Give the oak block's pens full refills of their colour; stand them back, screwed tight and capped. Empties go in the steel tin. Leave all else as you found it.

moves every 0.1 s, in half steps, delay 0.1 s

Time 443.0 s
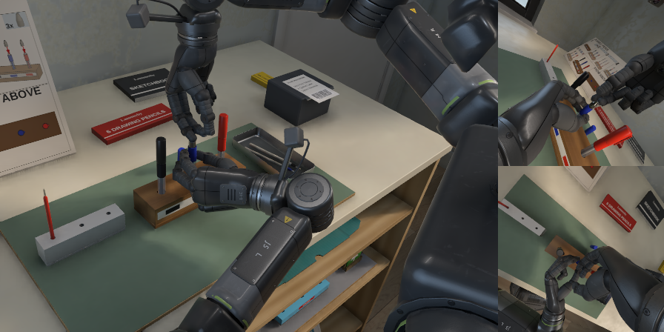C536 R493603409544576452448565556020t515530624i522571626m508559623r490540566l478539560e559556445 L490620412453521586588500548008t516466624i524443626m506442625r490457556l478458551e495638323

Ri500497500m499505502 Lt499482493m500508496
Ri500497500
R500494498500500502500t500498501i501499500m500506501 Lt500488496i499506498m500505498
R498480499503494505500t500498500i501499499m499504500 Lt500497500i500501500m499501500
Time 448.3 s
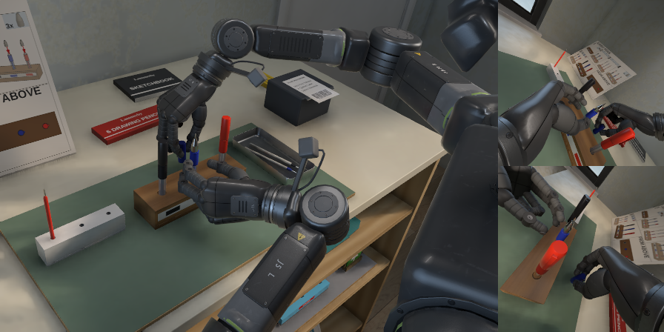C536 R483626432499600500421500439006t516535624i523556625m506556625r490540561l479540555e577581458 L494618404453521586588500548025t515473625i524433626m506434626r490460566l479461560e499643318

R501388498500538500500r500501497l500501498
R502384493502560500500
R505386486502572500500t501515495i499492498m500491496r500501498l500501498
R509412471500578500500t501517494i499491497m499490495r500501498l500501498e508430490
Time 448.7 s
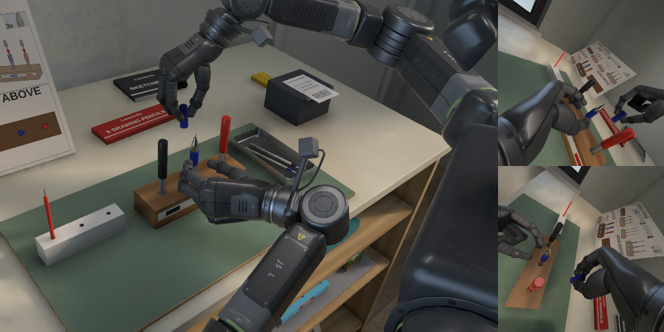C536 R484607432500600500409500459006t516535624i523556625m506556625r490541558l478541553e579573458 L494618404453521586588500548025t515473625i524433626m506434626r490460566l479461560e499643318

R516452449498580500500t501519493i498490496m499489494e505438488
R519484429500582500500t501521492r500501499
R523496418500584500500m500489494r500502499
R523504420500580500500
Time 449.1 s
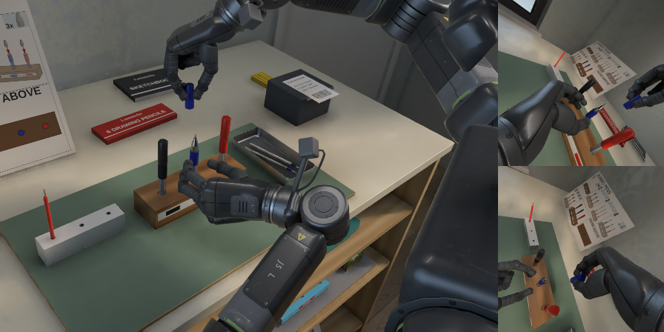C536 R487595421500600501402500520005t516535624i524555625m506555625r490542556l478542551e578557454 L494618404453521586588500548025t515473625i524433626m506434626r490460566l479461560e499643318

R516520442500558500500
R509538469500534500500e470492487
R505548488e487508499
R503548495
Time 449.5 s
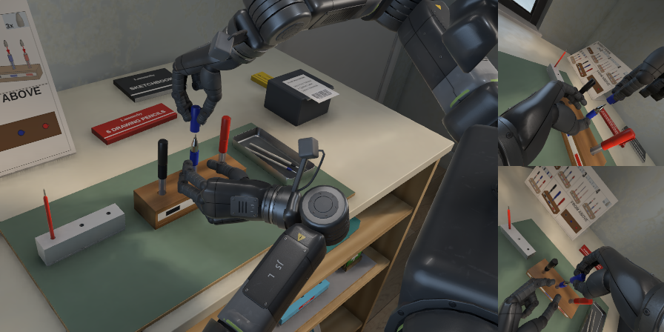C536 R490599412500600501415499552006t516535624i524555625m507556625r490543556l478542551e571554451 L494618404453521586588500548025t515473625i524433626m506434626r490460566l479461560e499643318

R501538496
R501528496
R501520496
R501516498
